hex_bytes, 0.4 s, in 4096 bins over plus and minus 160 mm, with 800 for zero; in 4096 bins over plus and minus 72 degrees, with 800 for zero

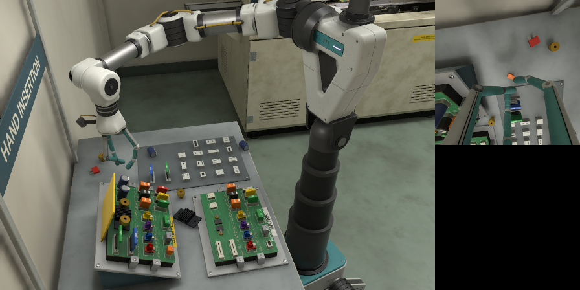R -308 812 942, 1 100 0, 46 0 89, 28, tips 0 16 188, 19 11 200, -19 11 199. Base. Camera 892, 0 61 79, 100 1 0

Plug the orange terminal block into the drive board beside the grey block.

802800952800800800D78800800800800800800800800800800800800
